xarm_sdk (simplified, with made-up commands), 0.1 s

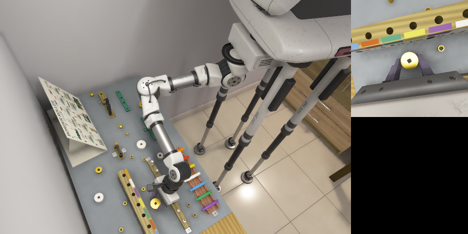R 653 361 18, 40 12 -91, 27 -96 -1, 44. Base. Camera 761 652 1056, -25 -54 -81, -95 29 10
arm.set_servo_cartesian([652.7, 361.4, 17.7, -179.6, -24.9, 15.7])
arm.set_gripper_position(339)
base.move(0.0, 0.0, 0.0)

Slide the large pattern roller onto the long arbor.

arm.set_servo_cartesian([652.6, 361.4, 17.9, -179.6, -24.9, 15.8])
arm.set_gripper_position(260)
